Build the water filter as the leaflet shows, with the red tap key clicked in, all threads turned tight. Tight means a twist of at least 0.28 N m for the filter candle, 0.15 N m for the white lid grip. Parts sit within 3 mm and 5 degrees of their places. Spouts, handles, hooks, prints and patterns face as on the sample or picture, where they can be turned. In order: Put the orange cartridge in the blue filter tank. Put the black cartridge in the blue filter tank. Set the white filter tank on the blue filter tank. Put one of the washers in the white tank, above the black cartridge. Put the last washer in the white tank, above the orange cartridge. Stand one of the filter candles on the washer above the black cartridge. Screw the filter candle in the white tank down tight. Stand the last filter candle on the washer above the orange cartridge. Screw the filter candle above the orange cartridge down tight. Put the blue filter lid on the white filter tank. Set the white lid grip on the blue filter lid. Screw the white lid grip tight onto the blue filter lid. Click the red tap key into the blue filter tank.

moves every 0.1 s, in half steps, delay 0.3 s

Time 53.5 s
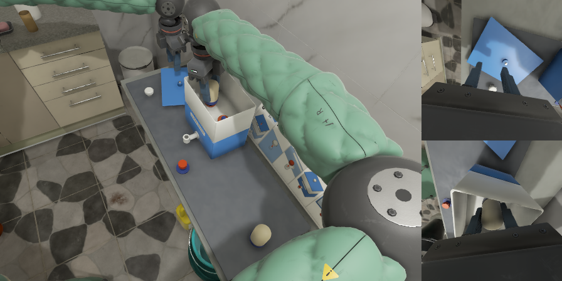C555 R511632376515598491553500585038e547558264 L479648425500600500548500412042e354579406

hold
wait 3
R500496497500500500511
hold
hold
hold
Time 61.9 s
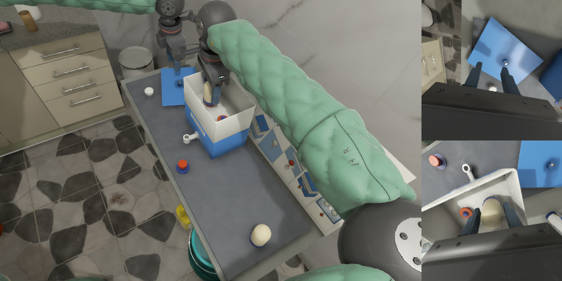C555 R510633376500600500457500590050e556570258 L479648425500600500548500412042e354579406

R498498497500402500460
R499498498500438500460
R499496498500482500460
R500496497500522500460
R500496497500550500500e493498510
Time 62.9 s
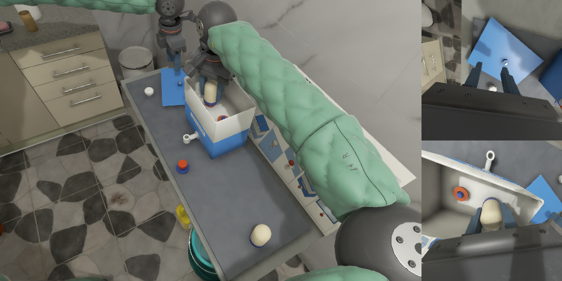C555 R510633376500600500412500548038e556573258 L479648425500600500548500412042e354579406

R500496497500616500500
R500496497500616500500e488486511
R500496497500614500500
R500496497500616500500
R500496497500614500500
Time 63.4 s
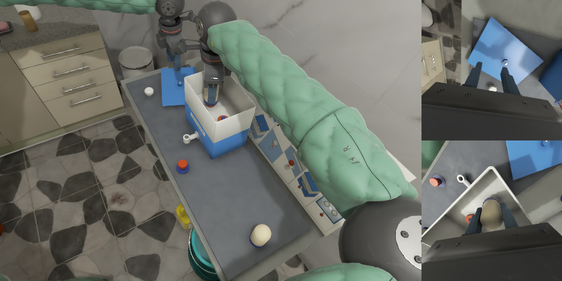C555 R510633376500600500507500600038e555569258 L479648425500600500548500412042e354579406

R500496497500614500500e487484512
R500496497500616500500
R500496497500614500500
R499496496500616500500e485484513
R500496497500614500500
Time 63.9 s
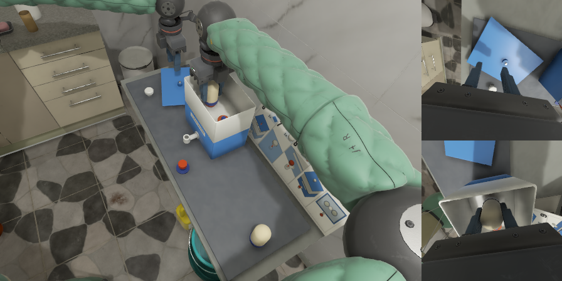C555 R510633376500600500590500544038e553562258 L479648425500600500548500412042e354579406

R499496498500614500500
R499496498500614500500e481480514
R500496497500616500500
R499496496500614500500
R500496497500616500500
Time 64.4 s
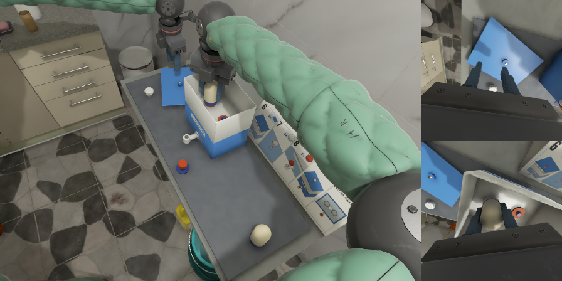C555 R510633376500600500583500444038e551555258 L479648425500600500548500413042e354579406

R500496497500614500500e474474519
R500496497500616500500
R499496498500616500500
R499496498500610500500
R500496497500568500500
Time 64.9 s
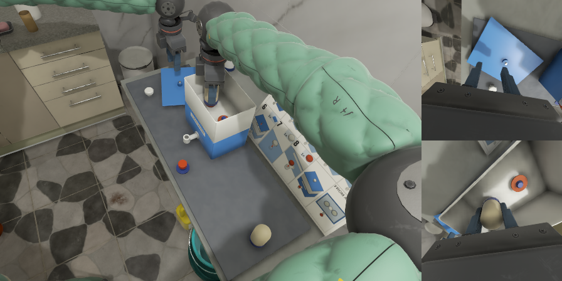C555 R510634376500600500495500400038e546545258 L479648425500600500548500412042e354579406

R500496497500526500500
hold
hold
R499496496500498500511
R499496496500490500500
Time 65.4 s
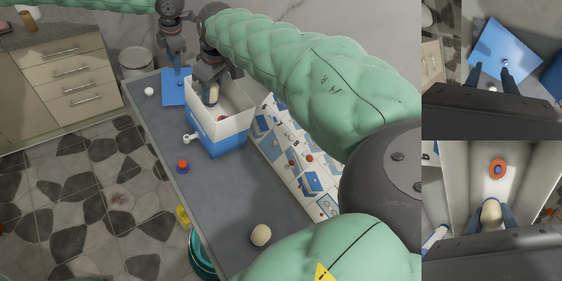C555 R510634376500600500437500422038e541538259 L479648425500600500548500412042e354579406

R500496497500464500500
R500496497500434500500
R500496497500410500500
R500496497500398500500e517548513
R500498497500396500500
R498498497500394500500
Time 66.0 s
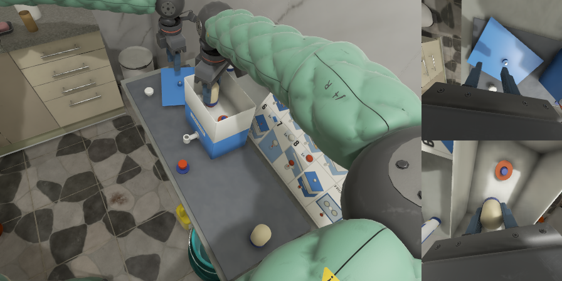C555 R510634376500600500458500409038e543541259 L479648425500600500548500413042e354579406

R498498497500392500500
R500498497500392500500
R500496497500392500500e509542513
R500496497500396500500
R499496498501394502500
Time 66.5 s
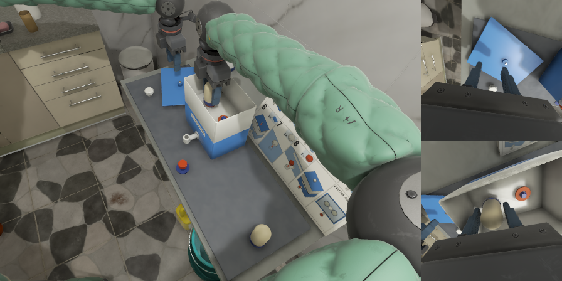C555 R510634376500600499548499412049e548550258 L479648425500600500548500412042e354579406

R500500497501392502500
R500498497500394500500e505538511
R499498498500392500500
R499496498500396500500
R500496497500396500500e503534510
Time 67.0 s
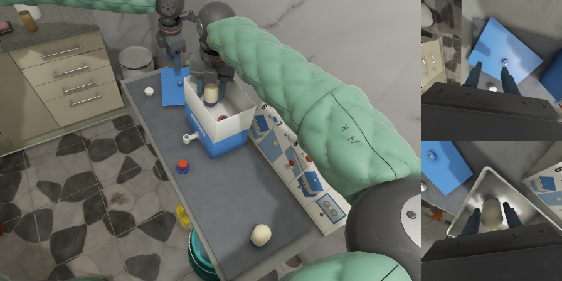C555 R510634376500600500600500490049e552558258 L479648425500600500548500413042e354579406

R500496497500394500500
R500496497500392500500
R500498497501392502500
R500498497501394502500e503530508
R500498497500394500500
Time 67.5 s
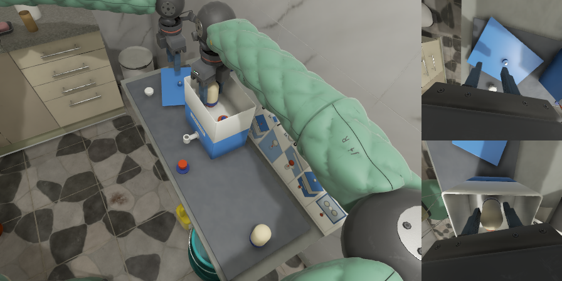C555 R510634376501600500572500570049e554564258 L479648425500600500548500412042e354580406

R498496497502396499500
R498498497500394500500
R500496497500392500500
R499496498500392500500e497524512
R500498497500402500460
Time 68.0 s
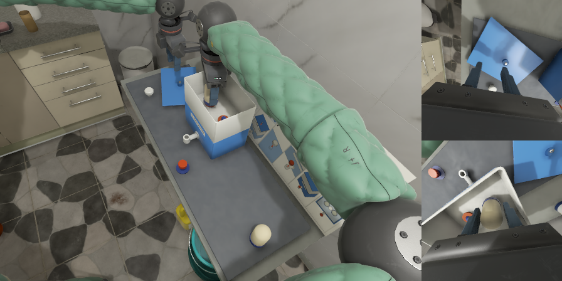C555 R510634376500600500474500597049e556570258 L479648425500600500548500412042e354579406

R500496497500440500460
R500496497500482500460
R500498497500522500490
R499500498500550500490
R499502498500580500490
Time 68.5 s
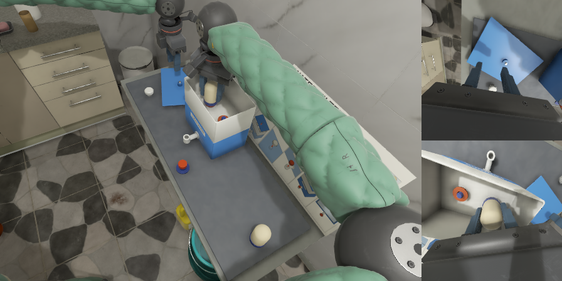C555 R510634376500600500412500547039e556574258 L479648425500600500548500412042e354579406

R500504497500602500500e491494511
R500506497500612500500
R500506497500616500500
R500506497500618500500
R500506497500616500500e489492513
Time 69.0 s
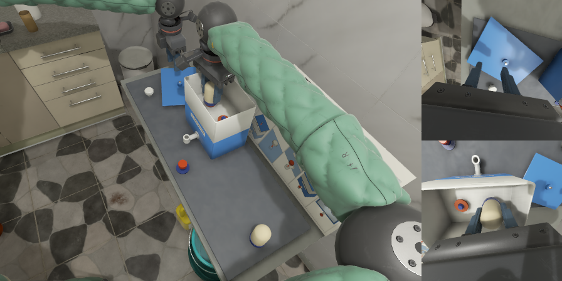C555 R510634376500600500445500583038e556572258 L479648425500600500548500412042e354579406

R500506497500616500500
R499506496500618500500
R499506496500616500500e488486511
R500506497500614500500
R500506497500618500500
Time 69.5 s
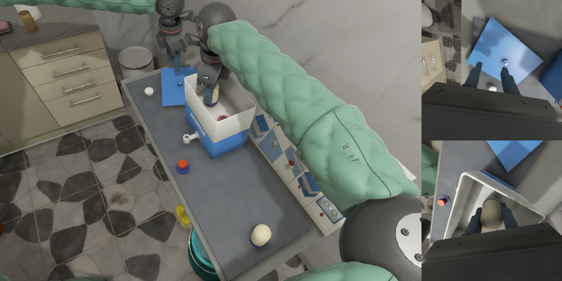C555 R510634376500600500544500590038e555567258 L479648425500600500548500412042e354579406

R500506497500618500500
R500506497500618500500e485484513
R500506497500614500500
R499506496500616500500
R499506496500616500500
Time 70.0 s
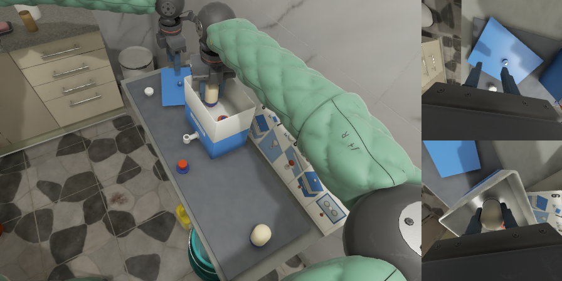C555 R510634376500600500600500507038e553560258 L479648425500600500548500412042e354579406

R499506496500618500500e481478514
R500504497500616500500
R500502497500618500500
R500500497500614500500
R499498496500616500500e475474516
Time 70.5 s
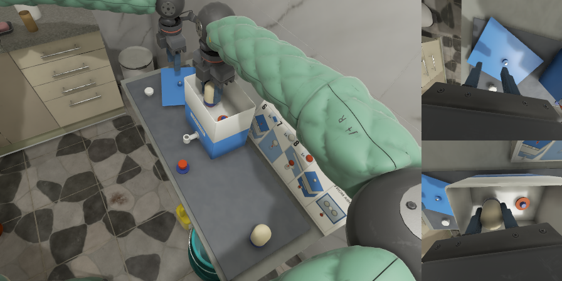C555 R510634376500600500557500418038e549552258 L479648425500600500548500413042e354579406

R499498496500612500500
R500496497500570500500
R500496497500528500500
hold
hold
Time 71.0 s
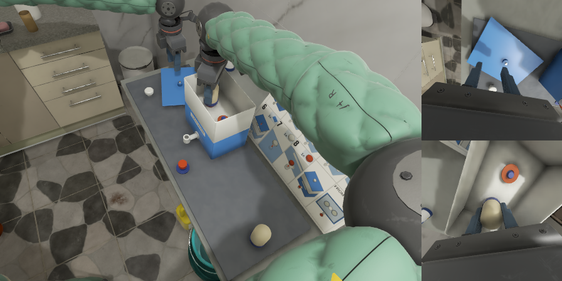C555 R510634376500600500459500409038e544542259 L479648425500600500548500412042e354579406

R500496497500496500511
R500496497500490500500
R500496497500464500500
R500496497500434500500
R500498497500412500500
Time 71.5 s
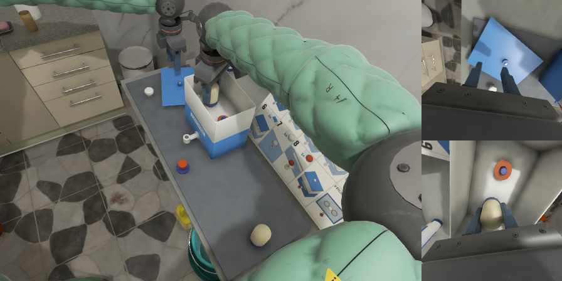C555 R510634376500600500448500414038e543541259 L479648425500600500548500412042e354579406

R499500496500400500500
R498498497500392500500e512546513
R499498498500392500500
R500496497500392500500
R500496497501392502500
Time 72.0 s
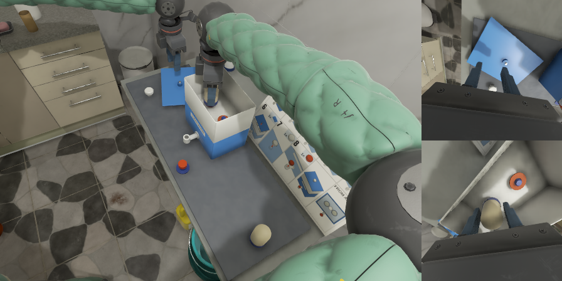C555 R510634376500600499506499400049e547547258 L479648425500600500548500412042e354579406

R500498497500394500500
R500498497500392500500e505538514
R498498497500392500500
R499496498501394502500
R499498498500392500500
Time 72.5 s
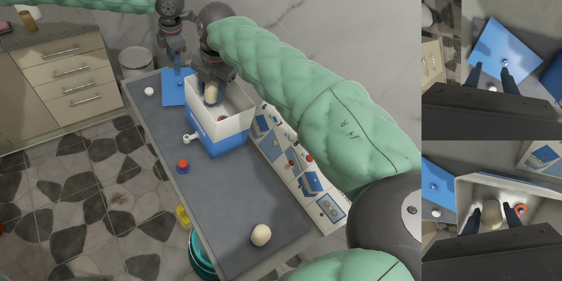C555 R511634376500600499586500448049e551556258 L479648425500600500548500413042e354579406

R500496497500394500500e503532510
R499498496500392500500
R500496497500392500500
R500496497500394500500
R500498497501394502500
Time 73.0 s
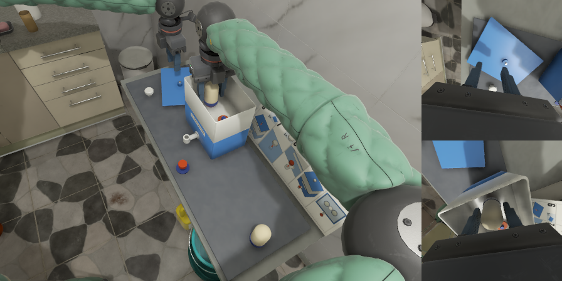C555 R510634376500600499591500542049e553563258 L479648425500600500548500412042e354579406

R500498497501394502500e501528509
R500498497500396500500
R499496498500392500500
R499498498500392500500
R500498497500394500500
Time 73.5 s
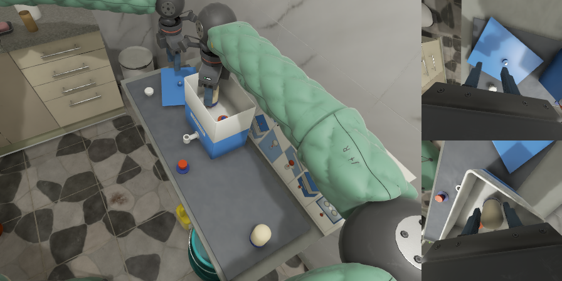C555 R511634376500600500517500599049e555569258 L479648425500600500548500412042e354579406

R500496497500400500460
R499498498500436500460e495516511
R499496498500482500460
R498498497500522500490
R500498497500550500490
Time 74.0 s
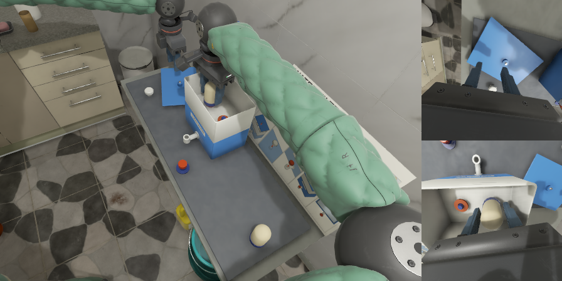C555 R510634376500600500429500571049e556574258 L479648425500600500548500412042e354579406

R500500497500578500490
R500502497500596500500
R500504497500606500500e489490513
R500506497500608500500
R500506497500608500500
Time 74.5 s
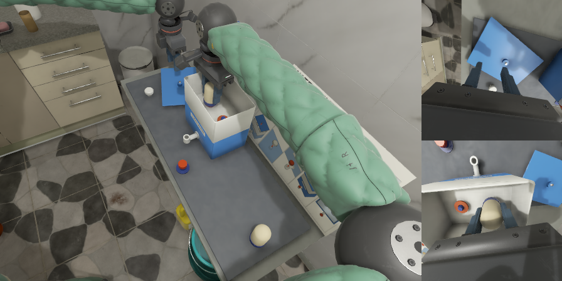C555 R510634376500600500448500585038e556573258 L479648425500600500548500412042e354579406

R500506497500604500500
R500506497500592500500
R500506497500578500500
R500506497500568500500
R500506497500568500500e489494513
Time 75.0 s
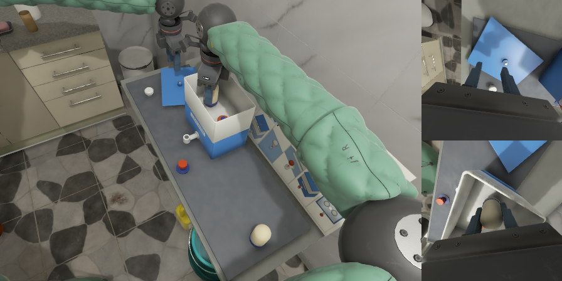C555 R510634376500600500540500592038e555568258 L479648425500600500548500412042e354579406

R500506497500568500500
R500506497500568500500
R500506497500568500500
R500506497500568500500
R500506497500566500500
